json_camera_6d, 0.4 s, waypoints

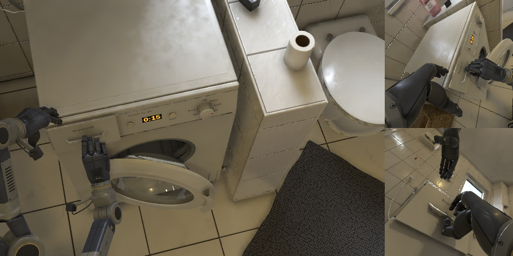R -323 37 1584, -25 -79 56, -1 -58 -82, 13, tips 17 27 107, 17 66 107, 6 43 75, -10 40 66, -22 39 59. L -409 24 1441, -4 41 91, -51 78 -38, 96, tips 15 12 123, 21 -106 124, 4 -106 125, -13 -107 122, -28 -104 102. Camera 2242, 4 -41 -91
{"right": {"position": [-0.323, 0.037, 1.584], "rotation": [-0.967, 0.215, -0.136, -0.013, -0.578, -0.816], "gripper": 0.013, "thumb": [0.017, 0.027, 0.107], "index": [0.017, 0.066, 0.107], "middle": [0.006, 0.043, 0.075], "ring": [-0.010, 0.040, 0.066], "little": [-0.022, 0.039, 0.059]}, "left": {"position": [-0.409, 0.024, 1.441], "rotation": [0.861, 0.476, -0.179, -0.507, 0.775, -0.376], "gripper": 0.096, "thumb": [0.015, 0.012, 0.123], "index": [0.021, -0.106, 0.124], "middle": [0.004, -0.106, 0.125], "ring": [-0.013, -0.107, 0.122], "little": [-0.028, -0.104, 0.102]}}

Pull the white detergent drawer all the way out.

{"right": {"position": [-0.327, 0.024, 1.594], "rotation": [-0.967, 0.214, -0.140, -0.010, -0.581, -0.814], "gripper": 0.006, "thumb": [0.017, 0.031, 0.107], "index": [0.018, 0.059, 0.108], "middle": [0.006, 0.043, 0.075], "ring": [-0.010, 0.040, 0.066], "little": [-0.021, 0.039, 0.060]}, "left": {"position": [-0.408, 0.023, 1.440], "rotation": [0.861, 0.476, -0.179, -0.507, 0.776, -0.375], "gripper": 0.096, "thumb": [0.015, 0.012, 0.123], "index": [0.021, -0.106, 0.124], "middle": [0.004, -0.106, 0.125], "ring": [-0.013, -0.107, 0.122], "little": [-0.028, -0.104, 0.102]}}
